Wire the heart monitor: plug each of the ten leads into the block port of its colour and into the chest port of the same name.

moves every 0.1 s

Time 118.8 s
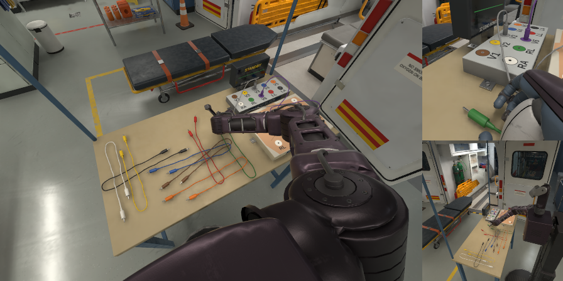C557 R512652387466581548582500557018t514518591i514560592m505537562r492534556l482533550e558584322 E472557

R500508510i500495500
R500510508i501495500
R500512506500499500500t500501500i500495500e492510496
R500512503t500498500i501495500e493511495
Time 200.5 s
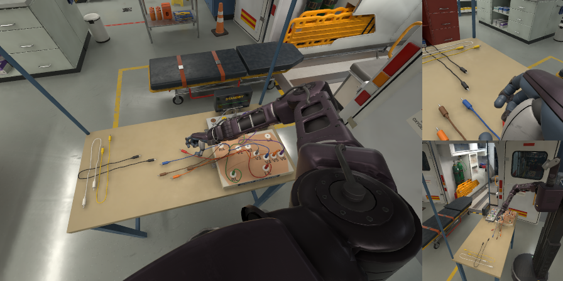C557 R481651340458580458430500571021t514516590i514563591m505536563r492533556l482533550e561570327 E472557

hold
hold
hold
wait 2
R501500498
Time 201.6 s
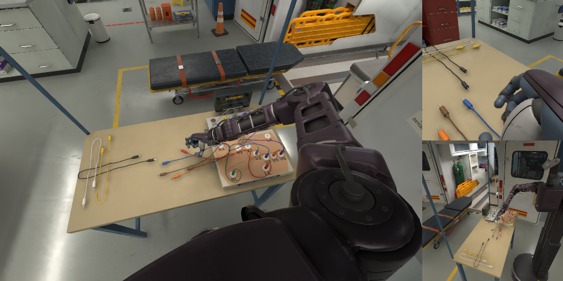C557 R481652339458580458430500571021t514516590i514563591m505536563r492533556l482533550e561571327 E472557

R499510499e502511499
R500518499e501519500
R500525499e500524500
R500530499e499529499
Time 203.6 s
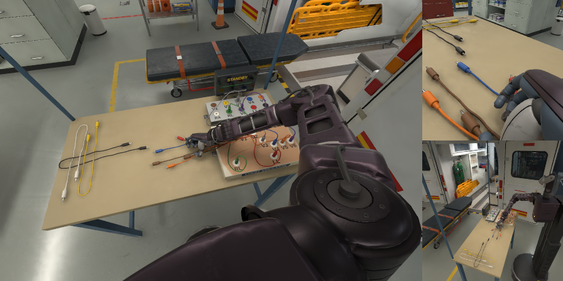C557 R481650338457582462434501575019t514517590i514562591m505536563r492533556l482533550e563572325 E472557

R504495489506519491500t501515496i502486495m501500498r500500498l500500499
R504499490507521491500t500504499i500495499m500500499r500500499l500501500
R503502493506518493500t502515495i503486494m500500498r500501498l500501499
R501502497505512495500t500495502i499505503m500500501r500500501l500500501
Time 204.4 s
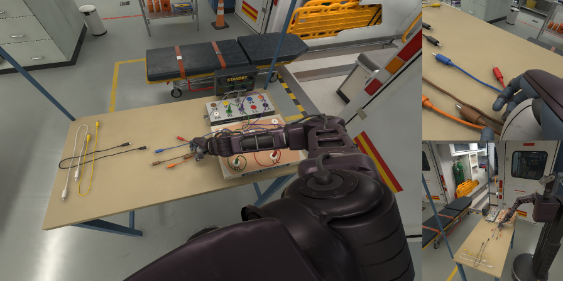C557 R482651336460590481457500590013t514521590i514558591m505536562r492534555l482533550e571585314 E472557

hold
R499489499
R497479499500501499500
R489478498
R480488497
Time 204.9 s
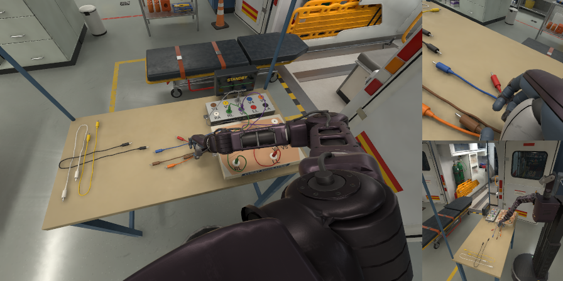C557 R481645336460590482458500591014t514521590i514558591m505536562r492534555l482533550e571583316 E472557

R480503497
R487515499
R495519499
R500517499
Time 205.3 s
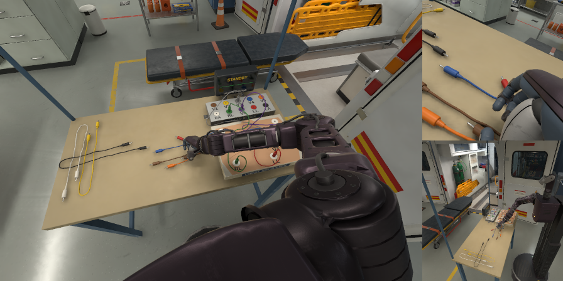C557 R476649335461590481458500591014t514521590i514558591m505536562r492534555l482533550e567587316 E472557

R501510499
R500504499
hold
hold
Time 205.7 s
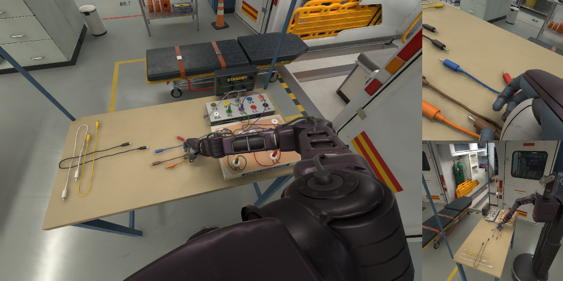C557 R476651335460590481458500591014t514521590i514558591m505536562r492534555l482533550e566588315 E472557

R501506500t500504500i500495500
R502512500e498502499
R502515500t500504500
R501513500i501495500
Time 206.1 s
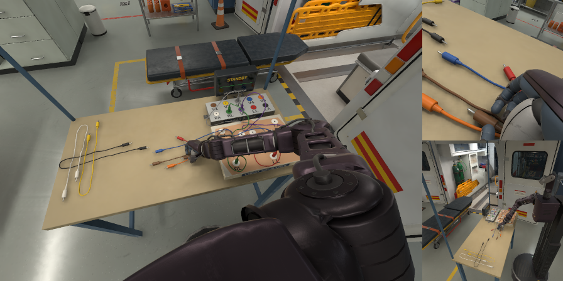C557 R477656336461590481458500591007t514525590i515553591m505536562r492534555l482533550e565589315 E472557

R501509500t500502500
R500504500t500502500i500495500
Rt500501500i500499500
Ri500497499
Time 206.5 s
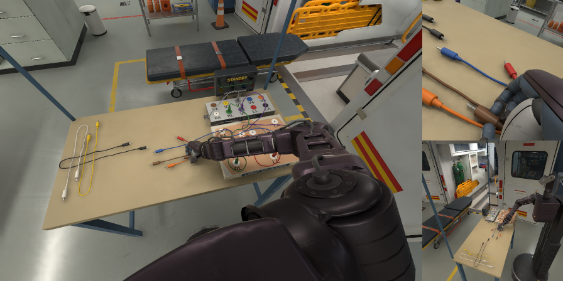C557 R477657336460590481458500591005t514526590i515550592m505536562r492534555l482533550e565590314 E472557

Rt501503498i501495498m500500497r500500498l500500498
Rt501504498l501500498
Rr500500497
Rm500500497l501500498
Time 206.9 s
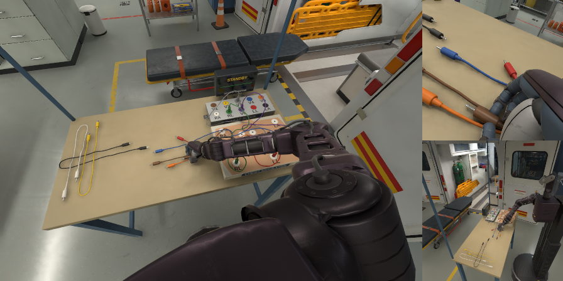C557 R477657336460590481458500591003t514527590i516549591m505536559r492534553l483533548e565590314 E472557

Rr500500498
R499494501501500499500t501508497i501492496m500500497r500500498l500500498
R498484505t502514494i503487493r500500498l500500498
R496476513502500497500t502516492i503485491m500500498r500500498
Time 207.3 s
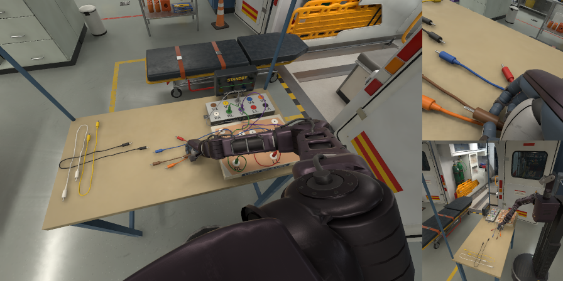C557 R477654337461591482458500591002t514528590i515548591m505536556r492533551l482533546e565589315 E472557

R495475521502500496500t502516492m500500498r500500498l500501498
R496477525502500495500i503485490
R499477525502500495500t503516492m500501498r500501498
R503475523502500496500l500501499
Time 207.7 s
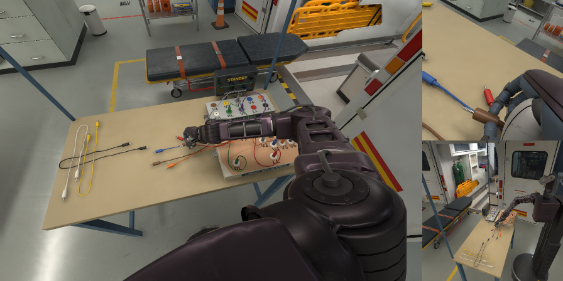C557 R476646345467593484458500591001t513528590i516547591m505537554r492534549l482534544e564583320 E472557

R508472520
R511471517
R513470516r499501499e511475506
R511474514
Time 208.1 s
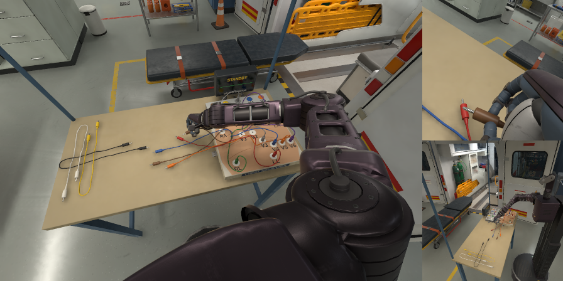C557 R480634354468594485458500591002t513528590i516548591m505537553r492535548l482535543e567574323 E472557

R509478511
R505486506
hold
R500498500
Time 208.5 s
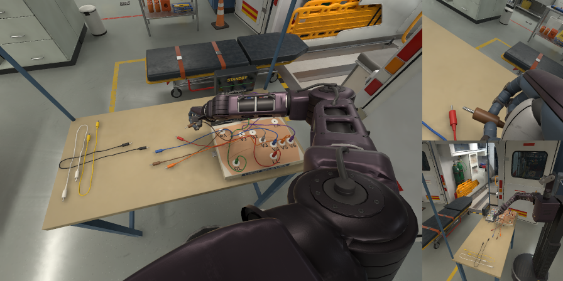C557 R483629356468594485458500591002t513528590i516548591m505537553r491535547l482535543e569570324 E472557

hold
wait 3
R506486499504496493500
R514472499508492485500
R527463499515487476500
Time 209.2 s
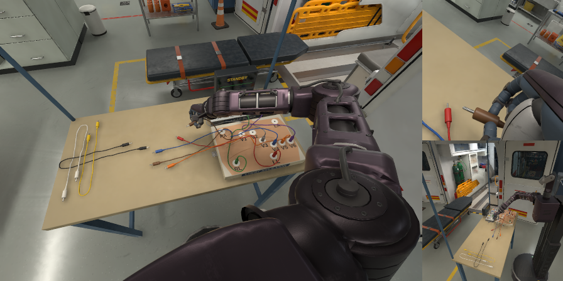C557 R485625357477597489454499589002t513528590i516548591m505537553r491535547l482535543e570566324 E472557

R538464498520483470500
R547475498524481467500
R551486499527481466500
R553495498529481468500
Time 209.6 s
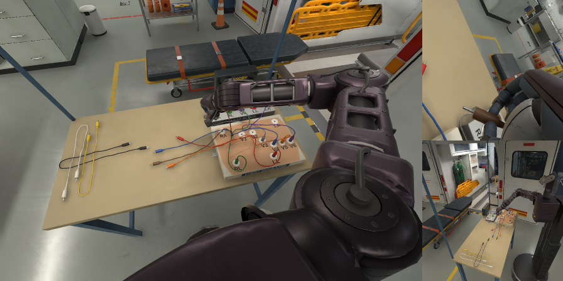C557 R503615357517597518433498575002t513528590i516547591m505537553r491535547l482535543e577558322 E472557

R553499498531481470500
R554505499532481473500
R552512500532482476500
R543526502527486482500
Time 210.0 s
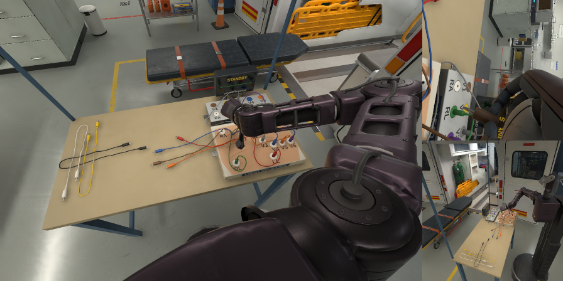C557 R525616359538569562416498554002t513528590i516547591m505537553r491535547l482535543e589557312 E472557

R532539504519490489500e506510491
R519547504512494495500e495516501
R510545503506497498500e489519506
R503536501
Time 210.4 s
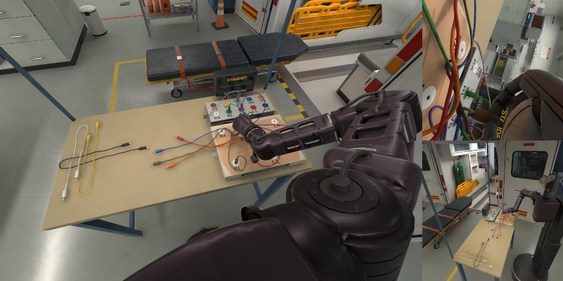C557 R534629361538552577411497546002t513528590i516547591m505537553r491535547l482535543e588563311 E472557

R500525500501499500500
R499513499
R499505499500500500500t505516491r500501499
Rt503516491i503484489
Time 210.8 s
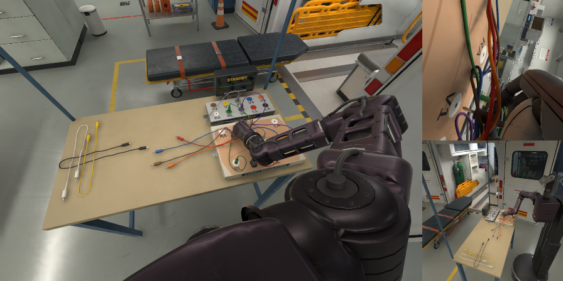C557 R535638361537551578411497545002t514528590i516548591m505537553r491535547l482535543e586567312 E472557

hold
hold
hold
hold
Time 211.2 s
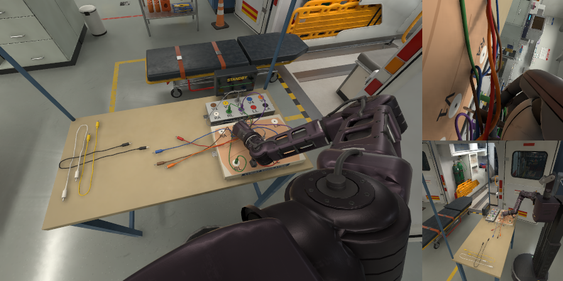C557 R535638361537551577411497545002t513528590i515547591m505537553r491536547l482535543e586567312 E472557

hold
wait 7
R500500501
R500501503
R500502503
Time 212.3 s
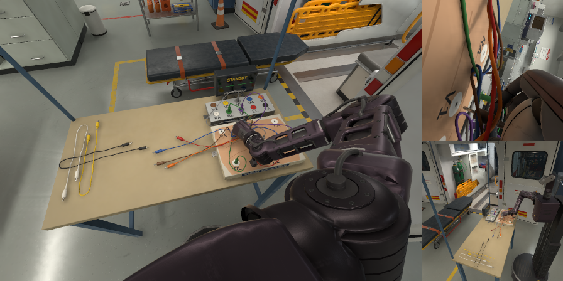C557 R535638362537551577411497545002t513528590i515547591m505537553r491536547l482535543e586567312 E472557

R499503501
R499505500
R499506499
R499506499
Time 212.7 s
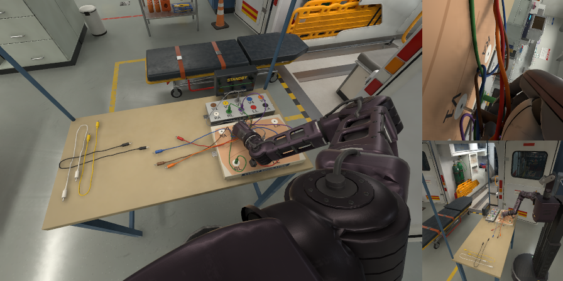C557 R535640362537551577411497545002t513528590i515547591m505537553r491536547l482535543e585568312 E472557

R499504499
R498502497
R497501495
hold
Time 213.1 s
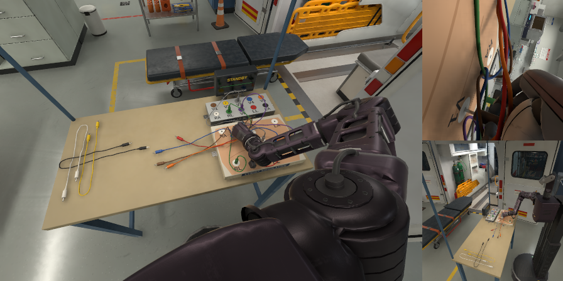C557 R534641361537551577411497545002t513528590i515548592m505537553r491536547l482535543e585569313 E472557

R499502498
R499504499
R499506499
hold
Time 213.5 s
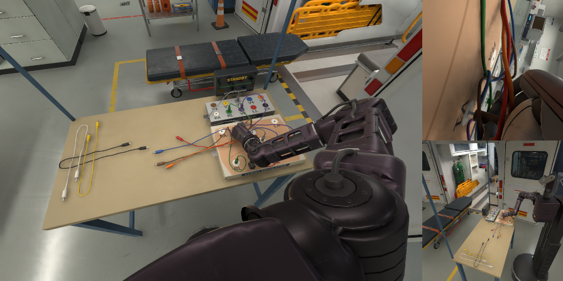C557 R534643361537551577411496545002t513528590i515548592m505537553r491536547l482535543e584570313 E472557

R500502499500500500500
R500501499
hold
hold
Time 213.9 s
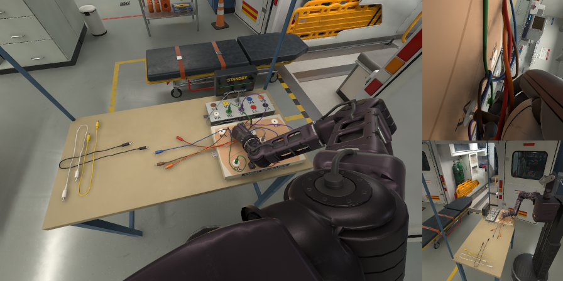C557 R534643361537551577411496545002t513528590i515548592m505537553r491536547l482535543e584570313 E472557

hold
hold
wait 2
R500501499t504519489i504481487
R500502499t505520488i505480486
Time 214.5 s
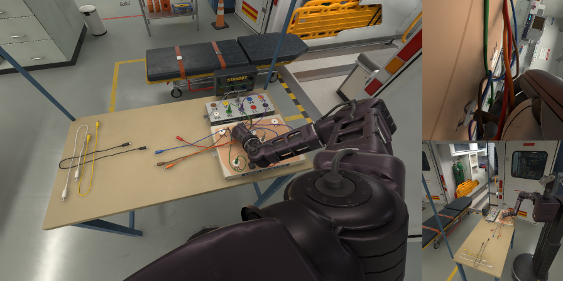C557 R534643361537551578411496545002t513529590i515548592m505537553r491536547l482535543e584570313 E472557

R500505499t505521487i505480485
R500507499i505479484
R501509499
R501509499
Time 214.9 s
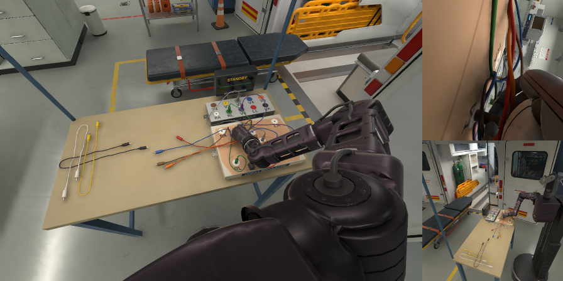C557 R534645362537551578411496545001t512529590i515548592m505537553r491536547l482535543e583571313 E472557

hold
hold
hold
R500502499492500503500t505519489i504481486r500500501
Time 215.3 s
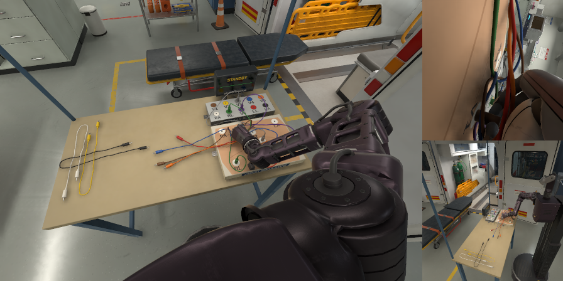C557 R535645362537551578411496545001t512529590i515548592m505537553r491536547l482535543e583571314 E472557

R500499500485500507500t504508496i502492494m500499504r500498502l501499503
R500498500481500509500t503496500i500506498m500498507r500499505l500499503
R499496499482500509500t502491501i498511499m500500505r500499507l500499504
R496486494488500506500t501489502i498511500m500500505r500500506
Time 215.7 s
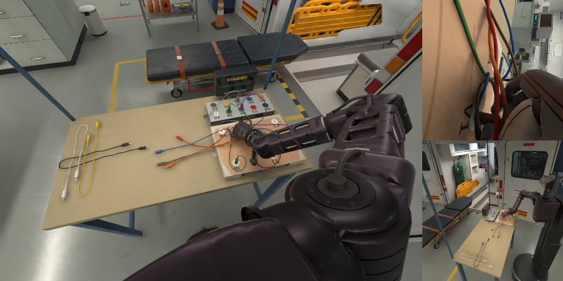C557 R534644361530572563411496546010t514524590i515556591m505536559r492534552l482534547e587565312 E472557

R494473489t500493501m500501504r500500505
R493458486t500498500i500502500r500500503l500500501
R493447488500499499500r500500501l500500501
R496443492499499498500i500499500l500500501
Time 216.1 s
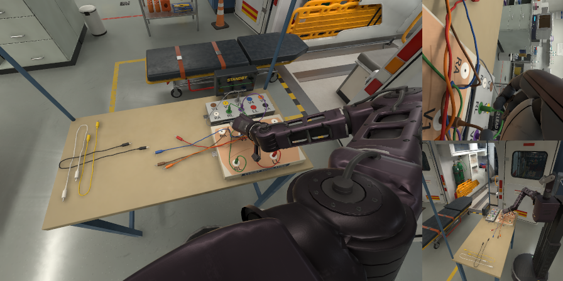C557 R532628356529573561411497546016t514520591i514560591m505537563r492534556l482533548e593558308 E472557

R498447497499499497500l500500501
R500460499
R499474500
R499487500500500499500
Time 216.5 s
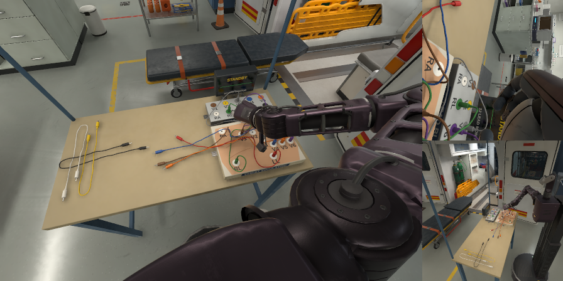C557 R532613356530573561411499545016t514520591i514559591m505537563r492534556l482533549e597551303 E472557

hold
hold
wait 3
R499501500
hold
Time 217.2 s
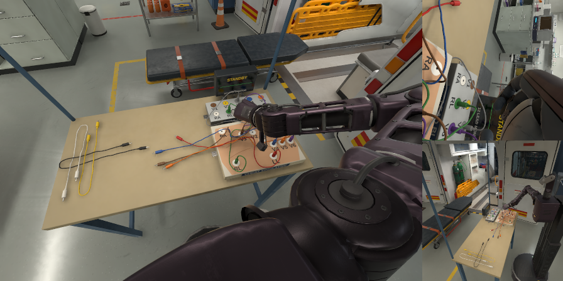C557 R532613356531573561411500545016t514520591i514559591m505537563r492534556l482533549e597551303 E472557

hold
hold
E502500
E518500
E548500
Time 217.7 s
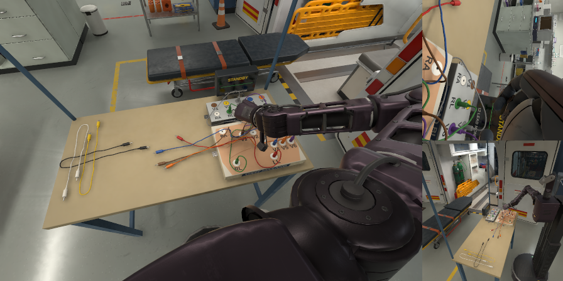C557 R534613355532573561411500547016t514520591i514559591m505537563r492534556l482533549e598551301 E473557

E582500
E606500
E613500
E599500
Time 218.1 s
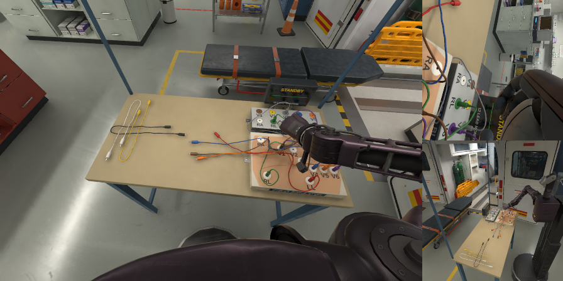C557 R576613335552573544435500576016t514520591i514559591m505537563r492534556l482533549e616551261 E495557

E567500
hold
hold
hold
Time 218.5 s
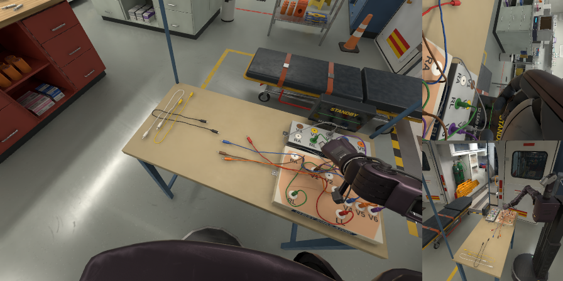C557 R596613315561573532454500589016t514520591i514559591m505537563r492534556l482533549e619551234 E508557

hold
hold
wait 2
B503500492
B510498476
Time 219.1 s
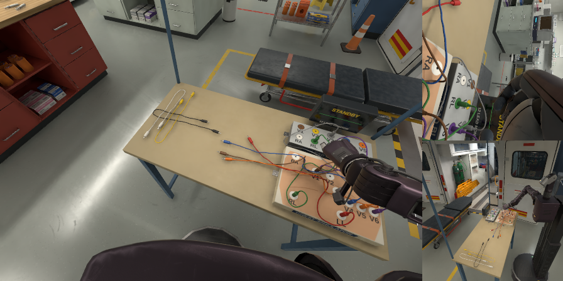C557 R597613315561573531454500589016t514520591i514559591m505537563r492534556l482533549e619551234 E508557

B517496457
B523494444
B525494439
B524494441
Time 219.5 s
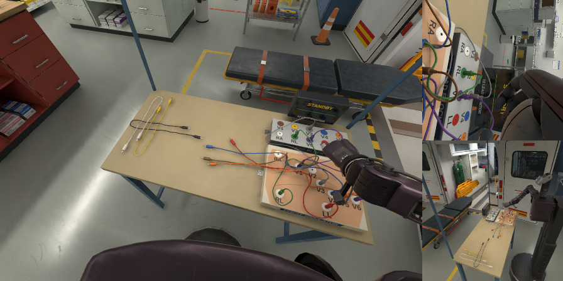C557 R597613315561573531454500589016t514520591i514559591m505537563r492534556l482533549e619551233 E508557

B520495449
B514497465
B506499484
hold
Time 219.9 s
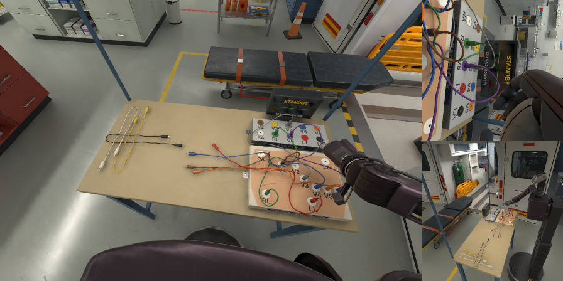C557 R596613315561573531454500589016t514520591i514559591m505537563r492534556l482533549e618551233 E508557

hold
hold
hold
hold
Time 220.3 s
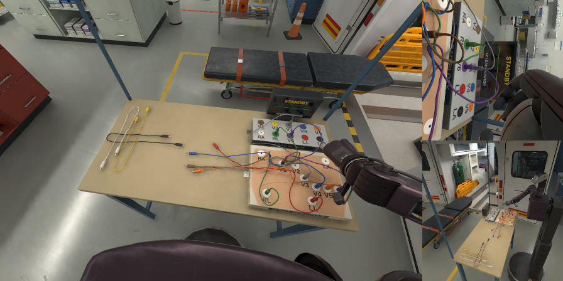C557 R597613315561573531454500589016t514520591i514559591m505537563r492534556l482533549e619551234 E508557

R486499504497501507500t500497500i500503500
R471499507493502516500
R453498513489503526500
R443499517486504532500
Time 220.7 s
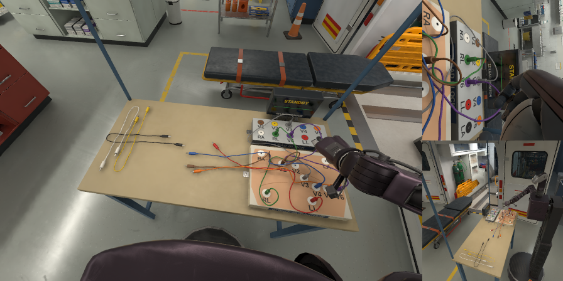C557 R587613317547585524457499590020t514517590i514562591m505537563r492534556l482533549e618552239 E508557

R435499518484504537500
R434500518484504538500
R433502518484505538500e491508540
R434504517485505536500
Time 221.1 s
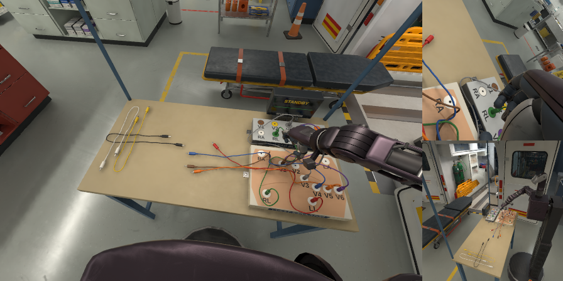C557 R561614323501600502463498593020t514517591i514562591m505537563r492534556l482533549e616556255 E508557

R434508516487504531500
R433512516490504526500
R434517515493504520500
R434520514495505515500
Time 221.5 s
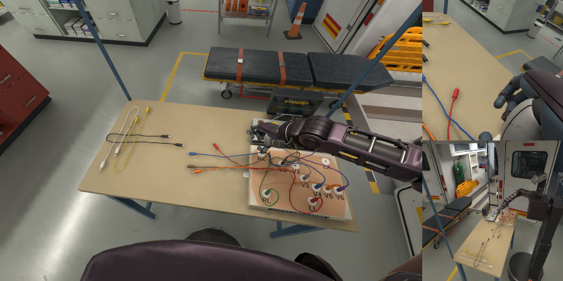C557 R534618329465593488468500595020t514517591i514562591m505537563r492534556l482533549e608565270 E508557

R434522514497505512500e465535535
R435524514498505510500
R438528513498504508500
R443531512499505507500
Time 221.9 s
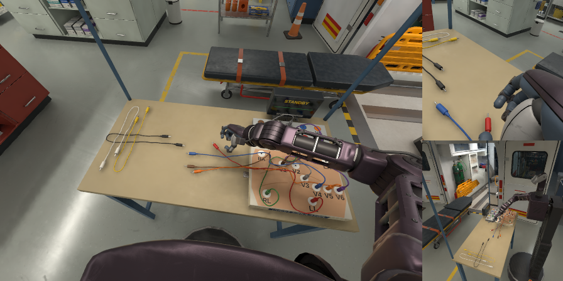C557 R509627335451586486474501597020t514517591i514562591m505537563r492534556l482533549e593579283 E508557

R452536510499505506500
R461541508500505505500
R470544505500504504500
R478542504500504502500
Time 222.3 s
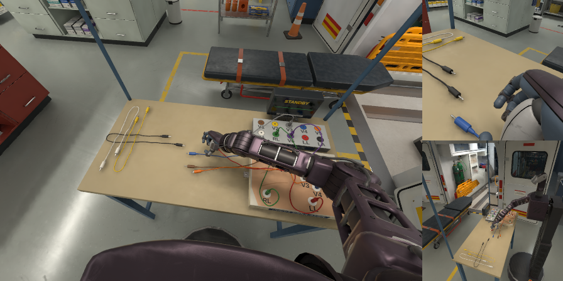C557 R492642338443582488480501598020t514517591i514562591m505537563r492534556l482533549e578593285 E508557

R486533503500503501500
R491523501
R495511500501501500500
R498504500
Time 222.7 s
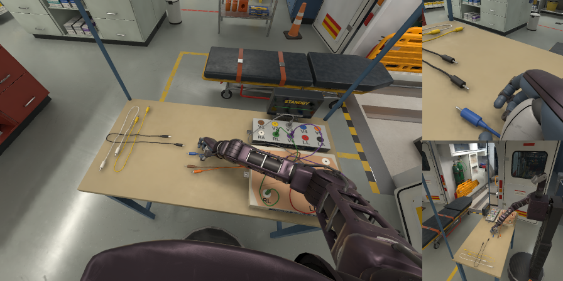C557 R488652339442581489482501598020t514517591i514562591m505537563r492534556l482533549e571599283 E508557

hold
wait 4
R499499499
hold
R499500499
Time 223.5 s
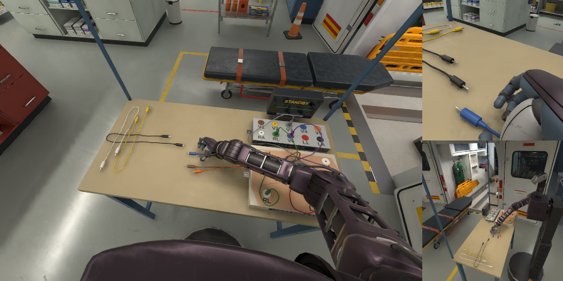C557 R488652339442581490483500598020t514517591i514562591m505537563r492534556l482533549e571599283 E508557

hold
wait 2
R489506501500500499500t500505500i500495500l501499501
R480513503e479505506
R480517503i500495500
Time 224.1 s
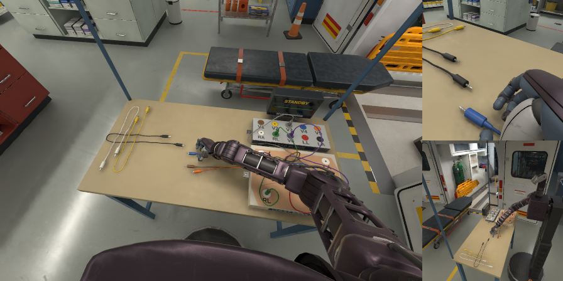C557 R485654339443581489482501598015t514520591i514558591m505537563r492534556l482533550e567600284 E508557

R488514502501500499500i501495500
R496509500t501501500i501495500
Rt501502500i501495500
Rt500503500i500495500
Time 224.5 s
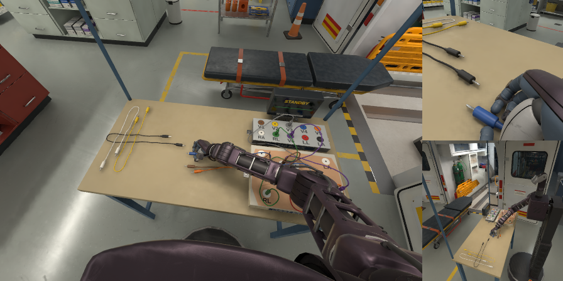C557 R482658340443582490482500598010t515522591i515553592m505537563r492534556l482532550e563602284 E508557

R499502500t500504500i500495500
Rt500504500i501495500
Rt500504500i501495500
Rt499500499i500498499r500500499
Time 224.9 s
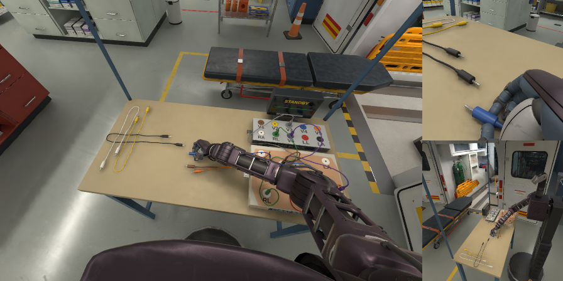C557 R482658340443582490483500598005t515525591i516548592m505537563r492534556l482532550e563602284 E508557

Rt500504498i501495497m500500498r500500498l500501499
R499496499t500510495i501491494m500500497r500500497l500500498
R500486499t501516493i503486491
R503470500500499497500m500500497r500500497l501500498
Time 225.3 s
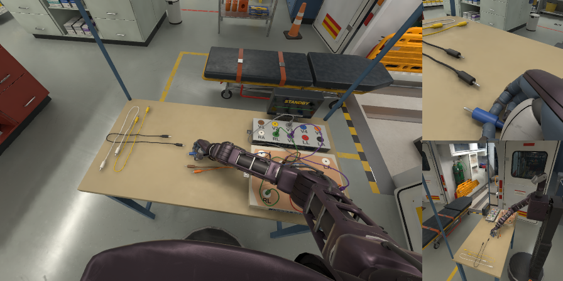C557 R482656340443582490483500598003t514527590i515547591m506537560r492534554l482533548e564601284 E508557

R508455502501499491500t501510496i502491495l501501498
R513444504503498486500t502511495i502490494m500500497r500500498e519469520
R518438505504498482500t502513494i502488493r500500498l500500498e518461525
R526441506504497480500t503514493i502486491m500500497r500500498l500500498e519456524
